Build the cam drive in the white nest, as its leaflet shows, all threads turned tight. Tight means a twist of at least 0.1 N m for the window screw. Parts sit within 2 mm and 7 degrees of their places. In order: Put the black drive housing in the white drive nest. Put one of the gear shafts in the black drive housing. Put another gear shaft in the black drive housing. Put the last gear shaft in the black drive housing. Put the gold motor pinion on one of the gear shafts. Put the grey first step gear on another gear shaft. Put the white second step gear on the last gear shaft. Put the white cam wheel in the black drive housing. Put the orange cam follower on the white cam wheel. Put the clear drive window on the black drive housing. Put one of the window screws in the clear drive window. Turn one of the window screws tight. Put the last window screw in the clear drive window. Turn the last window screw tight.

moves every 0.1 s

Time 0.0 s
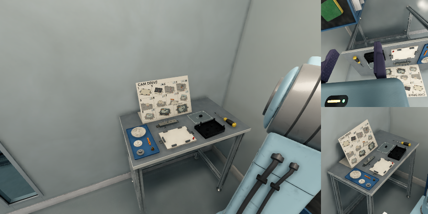C532 R602592344500600500408500462072e547524286

hold
B501500496
B504500485
B508500470
B513500456
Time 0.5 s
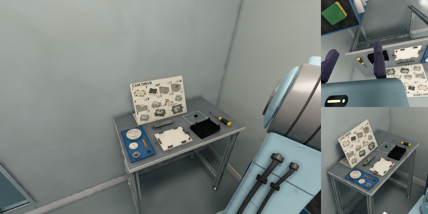C532 R602592344500600500408500462072e546524285

B516501444
B518502435
B519502430
B519503429
B518504430
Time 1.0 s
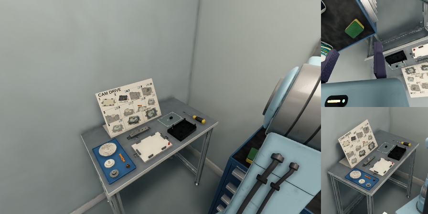C532 R602592343500600500408500462072e547524285

B516505434
B513505442
B511504453
B507503467
B504502481
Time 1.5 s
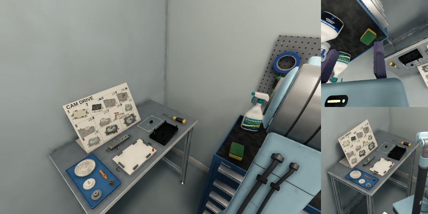C532 R602592343500600500408500462072e547524285

hold
hold
hold
hold
hold
R491504507
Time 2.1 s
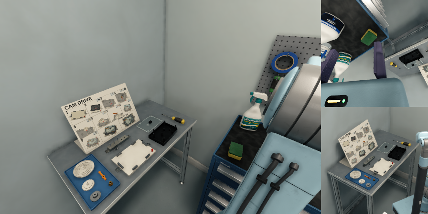C532 R602592344500600500408500462072e547524285

R481509515
R471514524
R465517528
R462518530
R462518531
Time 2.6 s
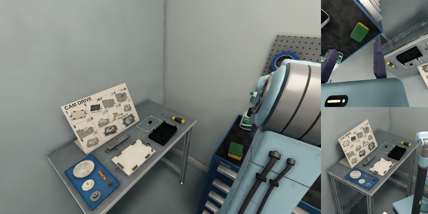C532 R586600356500600500408500462072e545524290

R463518530
R461518531
R462518531
R462518531501501500500
R462518530
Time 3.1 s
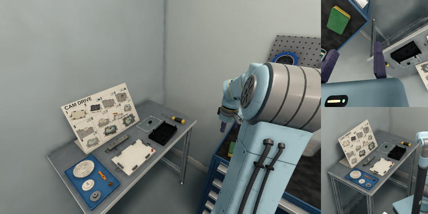C532 R567609371500600500407500462072e545527300

R461518530
R462518531
R462518531
R462518531
R462518530
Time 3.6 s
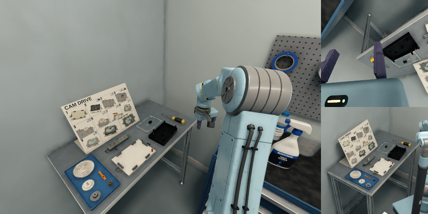C532 R546619388500600500407500463072e543533316

R462518531e495517532
R462518531500501501500
R463518530
R462518530
R461518531
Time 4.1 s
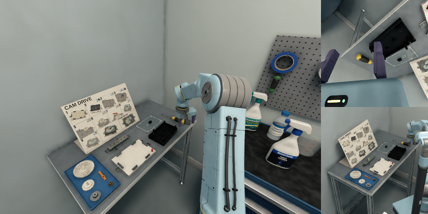C532 R523630406500600500407499463072e538544334

R463518531
R463518530
R462519530
R464523529
R468526526
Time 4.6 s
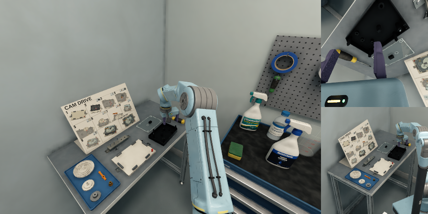C532 R504639421500600500407500463072e526560350

R480526517
R491523507
R498513502
R500504500
hold
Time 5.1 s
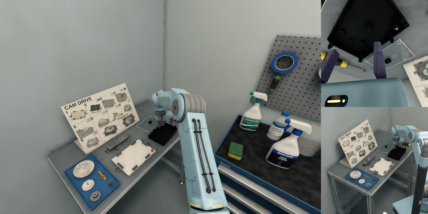C532 R497650427500600500407500463072e522568356

hold
R501510500500501500460
R502520499500501500460
R503527499500500500460
R503528498
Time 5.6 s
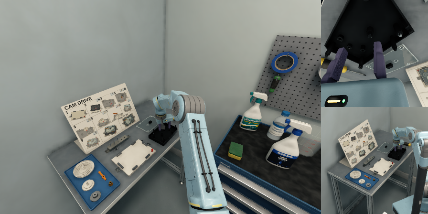C532 R497657427500600500407500464046e522570357

R502527499
R502522499
R502516500500501499500
R502512500
R500508501500500500500
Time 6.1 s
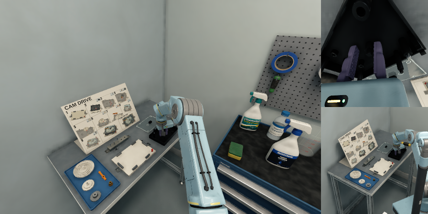C532 R499668426501600500406501465030e522575360

hold
hold
R500500500500500500470
hold
hold
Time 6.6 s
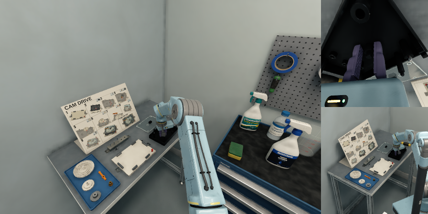C532 R498669427500600500407500464016e522575360

hold
hold
hold
R498488498
R495478494
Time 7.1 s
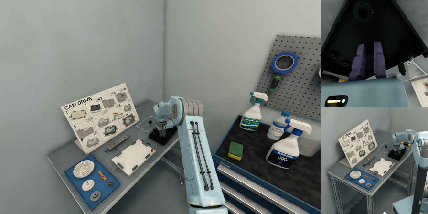C532 R498669426500600500407500464015e522574360

R484477483500501500500e496479487
R472485472e490476484
R465491465500501500500e484476482
R465497463500502500500e482480483
R465500463500502500500e481483484
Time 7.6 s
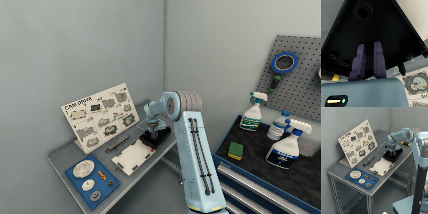C532 R484660412500600500406500467015e516563351

R464500462500502500500
R464499462
R464499463500502500500
R464500463
R465500463500501500500
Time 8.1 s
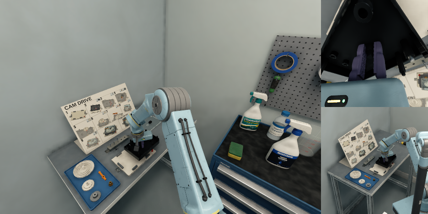C532 R465660391500600500405500470015e504555342

R471501469500501500500
R479503478500501500500
R489503488
hold
hold
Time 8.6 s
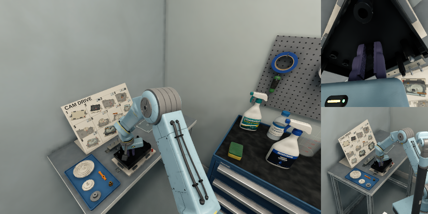C532 R455661381500600501404500471015e497554338

hold
R499504501500501500500
R499508502
R500509502
R500508501501500500500
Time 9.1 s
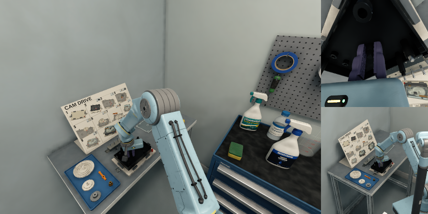C532 R455664381500600500404500472015e497555339

R500507501
R500507501
R500504501
hold
hold
R500503501500500500510
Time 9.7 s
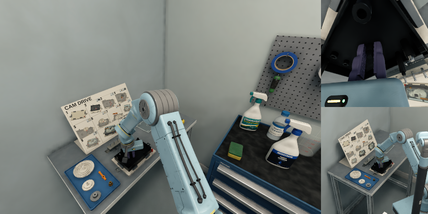C532 R455666381500600501404500472015e496556340

R500503501500500500507
hold
hold
R500495500
R500486500
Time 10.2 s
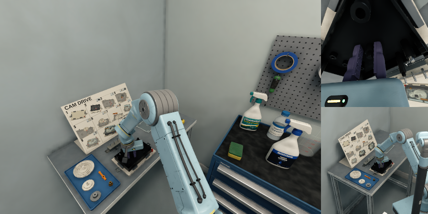C532 R455666381500600501404500472022e496556340

R499477500
R499471500
R496472503
R490475510
R481482520500500500492
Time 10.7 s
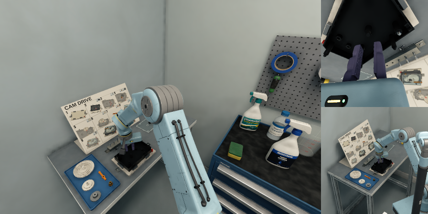C532 R453652384500600501404500472022e498551336

R473492530
R468499536e482532522
R467501536499501500500
R468502535
R471506532
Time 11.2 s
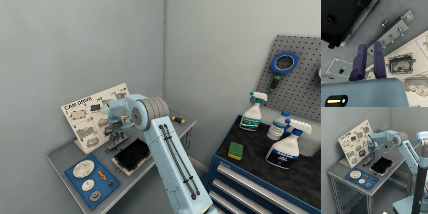C532 R436650401500600500404500473014e487568345

R476510527
R485516517
R494516507
R499509502
hold
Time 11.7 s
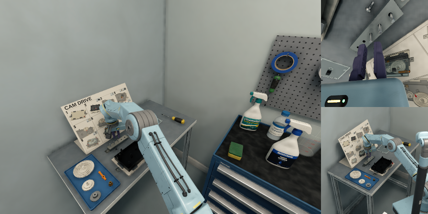C532 R429656409500600500404500473014e480582350

R500500500
hold
R501503501
R502509501
R503514501
R502514501
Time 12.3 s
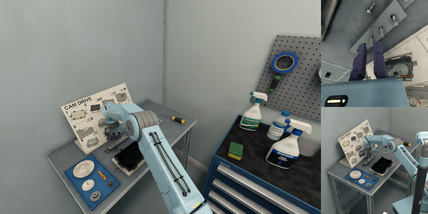C532 R430660410500600500404500473014e481583350

R501511501
R501506500
hold
R500500500
R500500500500500500486
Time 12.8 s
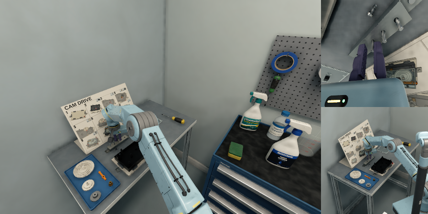C532 R430663410500600500404500473014e481584351

R500500500
hold
hold
hold
hold
R500496500
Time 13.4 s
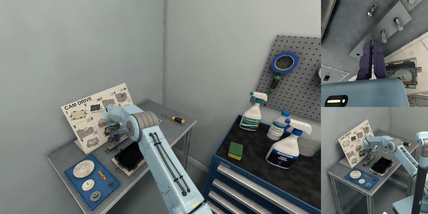C532 R430663410500600500404500473004e481584351

R500491500
R500489500
R500488500
R500483500
R501476499
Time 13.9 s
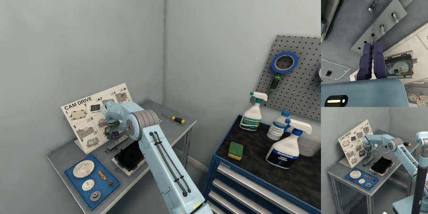C532 R430656410500600500404500473004e481581350

R510474495
R520476490
R532485484
R539495479
R543499477
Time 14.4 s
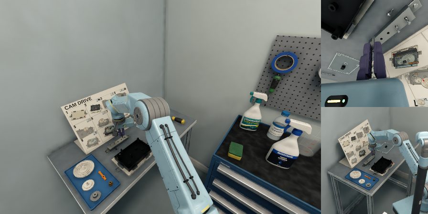C532 R443647403500600501404500473004e492564345

R545499477
R545500477e531471486
R545501477e530475486
R543508478e526481488
R537515481e520488493
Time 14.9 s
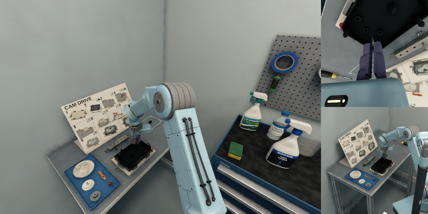C532 R468648391500600501404500473004e508549337

R523521488
R510522495
R502515499
hold
hold
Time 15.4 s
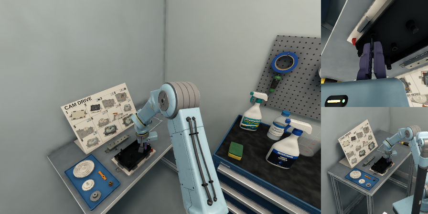C532 R474656387500600500404500473004e510549338

hold
R500502501
R500504501
R500505501
R500504501
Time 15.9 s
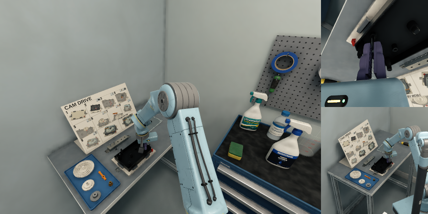C532 R474657388500600500404500473004e510550339

hold
hold
hold
R500502500
R500505500
R500505500
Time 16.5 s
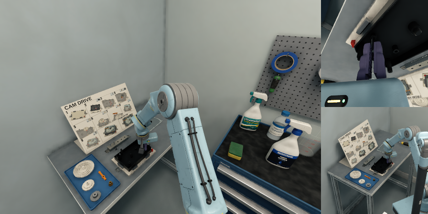C532 R474658388500600500404500473004e509551340

R500504500
hold
hold
R500501500500500500510
R500501500500500500507
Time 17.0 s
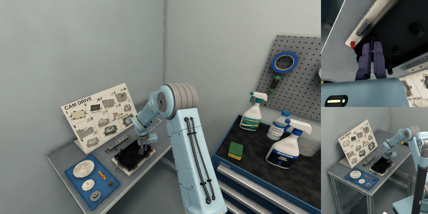C532 R474660388500600500404500473006e509551340

hold
hold
R500498500
R499489500
R496480501
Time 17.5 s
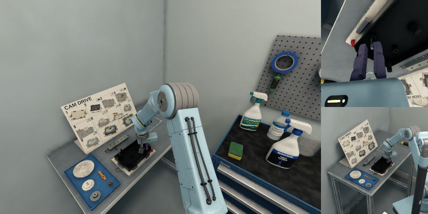C532 R474657388500600500404500473013e509551339

R486477504
R474480508500499500500
R463488513
R456496516
R453500517500499500500
